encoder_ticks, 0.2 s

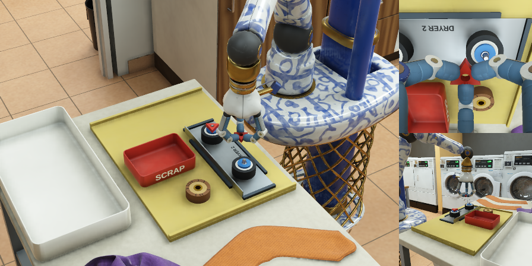R joints -32 18 4 97 -1 67 -20, 423 252 107, -2 -2 -100, 56 83 -2, 13, tips 0 -15 132, 13 8 132, -11 7 132. Torso joints 469. Camera 1166 1216 1107, -42 -65 -63, -84 55 0
1686,2250,2091,3148,2032,2810,1821,13,0,-15,132,13,8,132,-11,7,132,469

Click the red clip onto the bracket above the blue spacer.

1667,2282,2097,3104,2028,2816,1841,13,0,7,113,-15,-10,100,16,-9,100,469
